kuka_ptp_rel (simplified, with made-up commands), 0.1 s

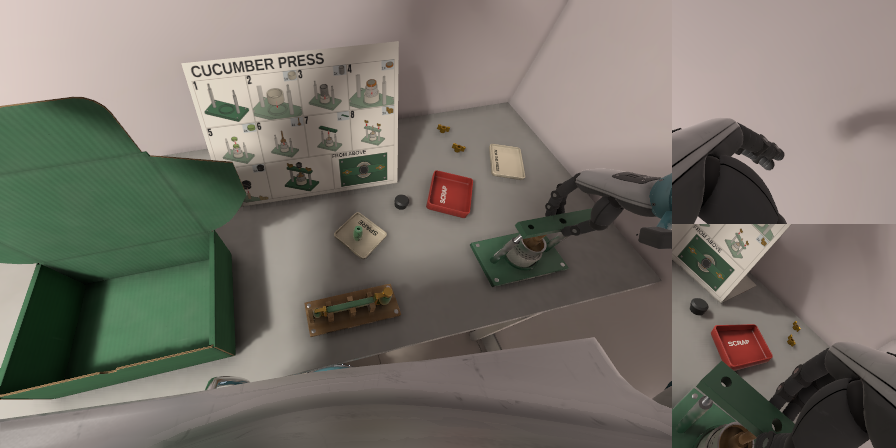R joints -36 54 44 134 61 -69 13, 335 -423 151, -1 1 -100, 100 6 -1, 22, tips 17 29 124, 23 65 126, 5 66 125. L joints 111 12 -45 78 47 -94 35, 580 61 601, 42 -11 -90, -87 22 -44, 96, tips 15 12 123, 21 -106 124, 4 -106 125. Torso joints 341. Base. Camera 125 -8 561, 52 -6 -85, -12 -99 0

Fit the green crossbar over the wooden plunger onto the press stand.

R: PTP_REL {A1 -0.10, A2 -0.22, A3 -0.25, A4 -0.08, A5 -0.26, A6 0.29, A7 -0.16}
R: GRIP(6.9)
L: PTP_REL {A1 0.01, A2 0.01, A3 0.01, A4 0.05, A5 0.01, A6 -0.04, A7 0.03}
